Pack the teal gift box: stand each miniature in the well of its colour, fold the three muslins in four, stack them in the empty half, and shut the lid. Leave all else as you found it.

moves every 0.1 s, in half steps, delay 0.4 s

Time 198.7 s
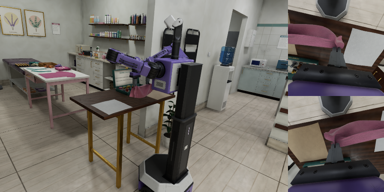C518 R520603667500600500432500427002e584515709 L491603635501600500432500426002e453530561

R473544524e478530507 L473544524
R472542526e478530507 L471542525
R472542526 L472542526
R472542526 L472542526
R472542526 L472542526e497528519
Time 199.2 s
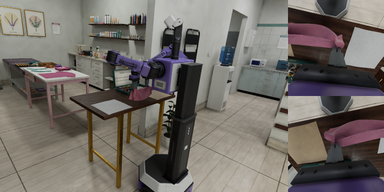C518 R518611668500600500432500427002e581519710 L489611636501600500432500426002e452534564

R471540528 L471540525e499528520
R471540528 L471540525e498528517
R472542526 L471540525e500524521
R472540526 L472540526e500526521
R472538526 L471538528
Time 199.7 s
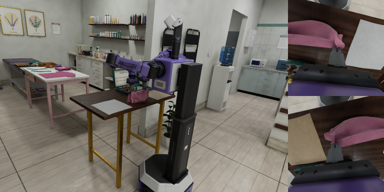C518 R513620673500600500432500427002e576525711 L483620642501600500432500426002e451539568

R472534526 L472534526
R472530526 L472530526
R473528524 L473528524
R474526527 L473526524
R474526527 L473526524
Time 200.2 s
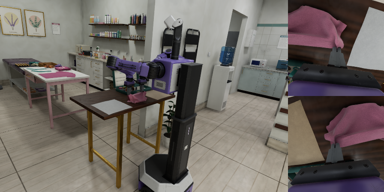C518 R507628679500600500432500427002e572532712 L477628647501600500432500426002e451544573

R472526526e487530500 L473526524e504522518
R473526524 L471526525e502526517
R472526526 L472526523
R472526526 L473526524
R476524523 L474524523
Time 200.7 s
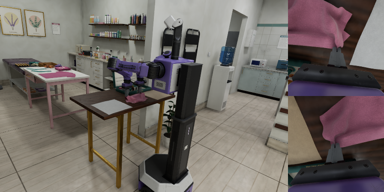C518 R501634684500600500432500427002e569537711 L471634652501600500432500426002e452548577

R481522519 L480522521
R484518517 L483518516
R489518512 L487518511
R491516509 L492516507
L495514504
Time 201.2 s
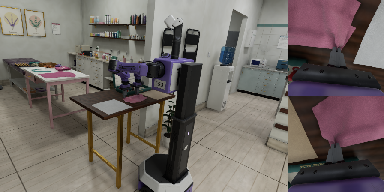C518 R495639689500600500432500426002e565543710 L466639657501600500432500426002e453552581

hold
hold
hold
R502504505500500500511 L495504497499502502511
R505504507500500500518 L492504494499500502518
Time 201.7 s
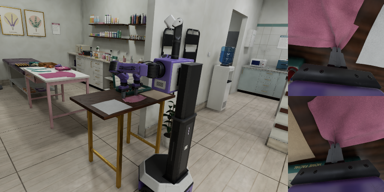C518 R493643692500600500432500426002e563545709 L463643660501600500432501426002e454554584

R507502508 L492502494
R507500508500500500507 L493502492500500500507
R505500507 L493502492
R505502507500500500507e506508506 L493502492500500500507
R506502506 L492502494
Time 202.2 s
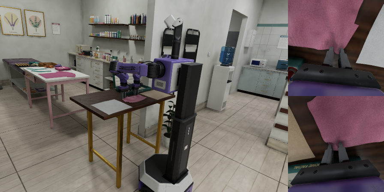C518 R493643692500600500432500426020e564546709 L463643660500600500432500427020e454554584

R506502506500500500507 L494502494500500500507
R506500506 L494502494
R504500505 L495502493
R503500504500500500497
R501498503 L497500496
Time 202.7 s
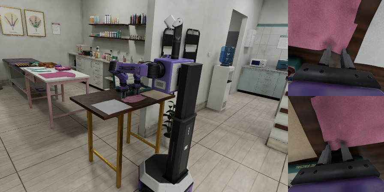C518 R494643694500600500432500426034e565546710 L461643658500600500432500426033e453554582

R501488503 L499490497
R500476500 L498476499
R500458500 L501456498e495482488
R505446496 L504444497
R513440489501500498503 L513440489
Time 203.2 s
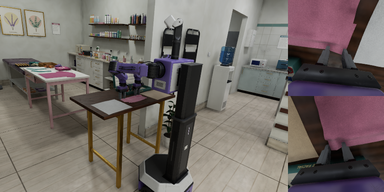C518 R495643695500600500432500426038e566546711 L460643658500600500432500427040e453554581

R526444477e524458506 L524444477
R545454458e531462510 L545454458
R564466439500500500497 L563464441500500500497
R578474426 L580474427e493476446
R585478421 L585476421e494482447
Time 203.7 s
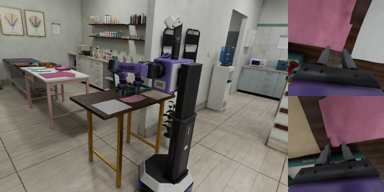C518 R496635694500600500432500426039e568540712 L461635657500600500432500427040e452550579

R582480424 L583480422e495488450
R576482430 L574482429
R561486446 L560486444
R544490460e514484499 L544490460
R523494478 L526494477
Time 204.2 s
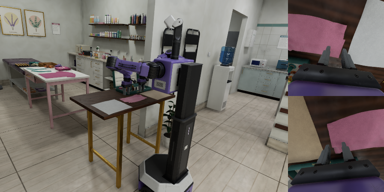C518 R508627683499600501432500426038e575532713 L473627645500600501432500427037e451544569

R510498490
hold
hold
R497510501500500500497 L499512502
R494524503 L496526503500500500497
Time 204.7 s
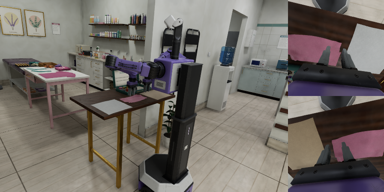C518 R520625672500600501432500426038e579526713 L485624634500600500432500427037e450542563

R489546508 L493548505
R484562512 L491562509
R485568510e471546503 L491568509e500536516
R489564508 L494564506e499536518
R494554503 L496554503e499532511
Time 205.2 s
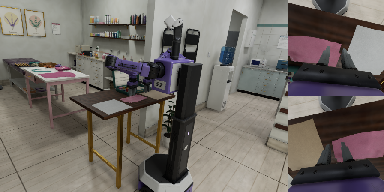C518 R520626672500600501432500427035e578527713 L485626634500600500432500427035e450543563

R497544501 L500542500
R500530500500500500500 L500528500
R500522500 L500520500
R500514500 L500514500
R500510500 L500510500
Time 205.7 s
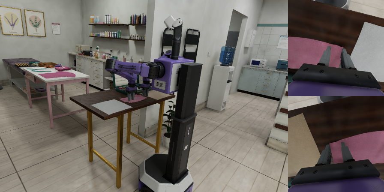C518 R517638674500600500432500427035e573535713 L484639636500600500432500426034e450549567

R500506500 L500508500
L500504500
hold
hold
R498502499500500500493 L502504501500500500493
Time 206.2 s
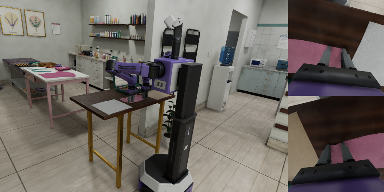C518 R517643674500600500432500427035e571538713 L484643636500600500432500426034e450551568

R497502496500500500490 L504504502500500500490
R496502495500500500492 L504504505500500500490
R494502494500500500490 L506504506500500500490
R494502494 L506504506
R494502494500500500495 L506504506500500500490
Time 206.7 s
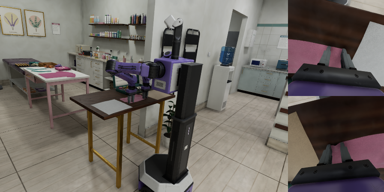C518 R517643673500600500432500427025e571538713 L484643636500600500432500426035e450551568

R494502494 L506504506500500500490
R496502495500500500495 L505504507498500499490
R496502495 L503504506498500499493
R496502495 L503504506500500500495
hold
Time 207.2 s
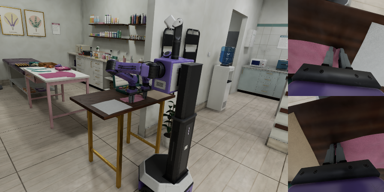C518 R516643672500600500432500427009e570538712 L485643637500600501432500426015e450551569

hold
L500504500500500500495
hold
hold
R498496499 L500496500
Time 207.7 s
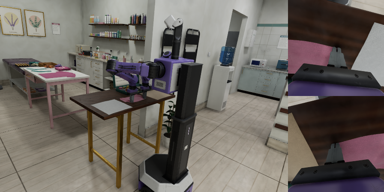C518 R515643672500600501432500427002e569538712 L486643638500600500432500426003e451551571

R500486500 L499486502
R499472502 L499472502e498490490
R499456502 L496456503
R499442502e520472504 L496442503
R499432502e525466504 L495432502
R499426502e528464503 L495426504
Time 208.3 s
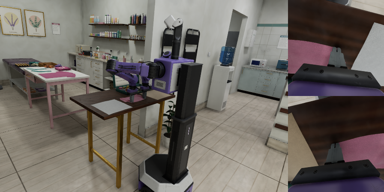C518 R515643671500600500432500427002e569537712 L486643638500600500432500426002e451551571

R498424504 L495424504
R499422502 L495424504
R502424501 L495424502e504464484
R503424499 L498424499e506464485
R504426497 L502426496e505468482
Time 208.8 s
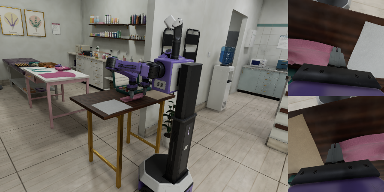C518 R515631672500600500432500427002e573531712 L485631638500600501432500426002e450545568

R507430495 L505428496
R508434493 L508432493
R512436490e525472495 L509436491
R513438489 L513438489
R515438485 L514438487
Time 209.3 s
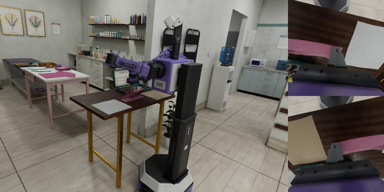C518 R515615672500600500432500427002e579522711 L484615639500600501432500427002e451537565

R516438488 L515438485e509474484
R515438485 L515438485
R516438486 L515438485
R515438485e524476490 L515438485
R514438487 L514438487
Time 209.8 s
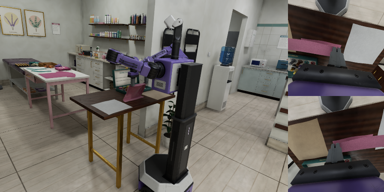C518 R517602670500600500432500427002e584516710 L486602637500600501432500427002e453530561

R514442487 L514442487
R513446489 L513448489
R512458490 L510458490
R508468493 L508468493e506490494
R505482496 L505482496
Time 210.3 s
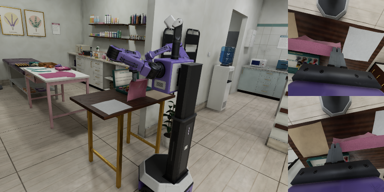C518 R520589667499600500432500427002e590510708 L489589634500600501432500427002e455524558

hold
L500498500
hold
hold
hold
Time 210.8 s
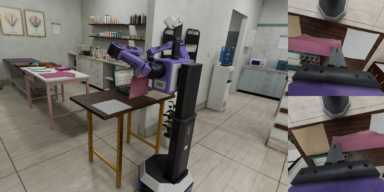C518 R522580665499600500432500427002e593506706 L491580632500600501432500427002e457521555

hold
hold
R503508499 L501508498
R504516497 L502516496
R505530496e491512509 L505530496
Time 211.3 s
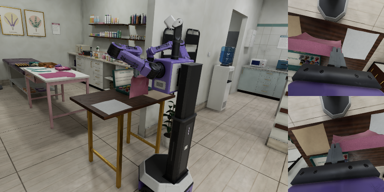C518 R522580665500600500432500427002e594506706 L491580632500600500432500427002e457521555

R505540496e487516511 L505540496
R499550502 L499550502
R491554509 L491552509
R481552519 L482552517
R472550526 L472550523e488530518
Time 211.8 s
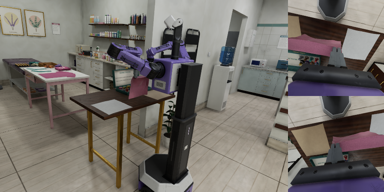C518 R523582665500600500432500427002e593507706 L492582632500600500432500427002e457521556

R468546530500500500500 L466548529e489532521
R467548532 L465548531e489532524
R467546532 L464546533e491528525
R466546534 L465546531
R467546532e474534511 L465546531
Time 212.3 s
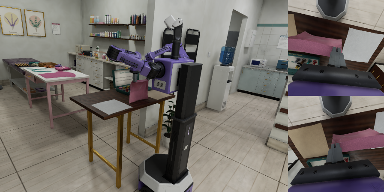C518 R521593667500600500432500427002e588511708 L490593634500600500432500427002e455526558

R465546531 L465546531
R465546531 L464546533
R464546533 L464544533
R466546534 L467546532
R467546532 L467546532e496532525
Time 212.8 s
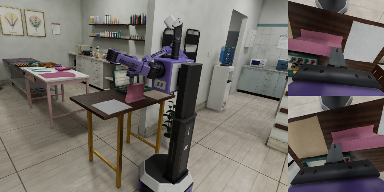C518 R514602674500600500432500427002e583517710 L482602640500600500432500427002e453532563

R467546532 L467546532
R467544532e476538503 L465544531
R464544533e476540503 L465546531
R468546530e477540501 L466546529
R476546523e479534500 L474546523
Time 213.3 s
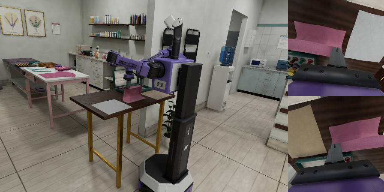C518 R506612680500600500432500427002e577524711 L475612647500600500432500427002e452537569

R487546511e484530500 L487544511
R501542498 L502542496
R514538487 L514538487
R522536480 L522536480
R526534477 L526534477
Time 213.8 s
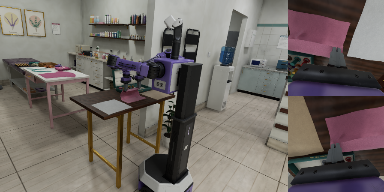C518 R499622687500600500432500427002e572531711 L468622653500600500432500427002e452543574

R526532477 L524532477
R526530477 L526530477
R526528477 L524528477
R527526476e503510504 L527526476e496514491
R527524476 L527524476e497514489
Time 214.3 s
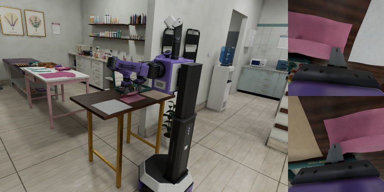C518 R502630684500600500432500427002e570535711 L470630651500600500432500426002e451546575

R527522476 L527522476e498514490
R523518478 L523518478
R518516483 L518516483
R510508490 L510508490
hold
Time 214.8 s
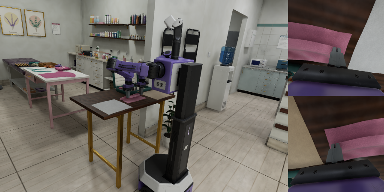C518 R507636680500600500432500427002e570536712 L476636646500600500432500426002e451549573

hold
hold
hold
R505502496 L503502495
R507506490 L507506490
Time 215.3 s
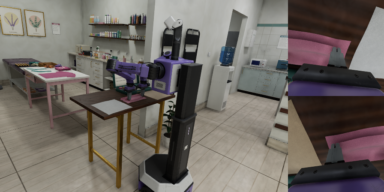C518 R510639677500600500432500427002e570537712 L479639643500600500432500426002e451550572

R510510485 L510510485
R511512483 L511512483
R511514483 L512514482
R511514483 L511514483
R509514487 L510514485
R507512490 L506514489
